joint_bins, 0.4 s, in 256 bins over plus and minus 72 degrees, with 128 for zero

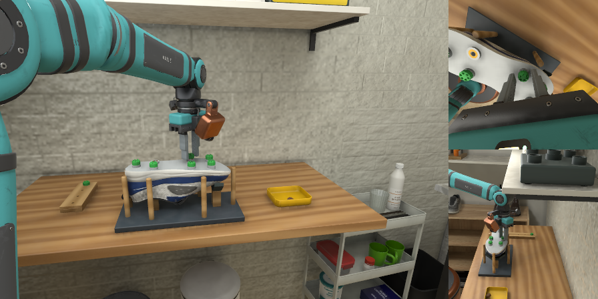R joints 9 3 95 0 81 113, 685 -104 167, 0 0 -100, 84 -54 0, 32. Camera -71 -269 398, 96 8 -27, 9 -100 1

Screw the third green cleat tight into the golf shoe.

128 128 128 128 128 43 75
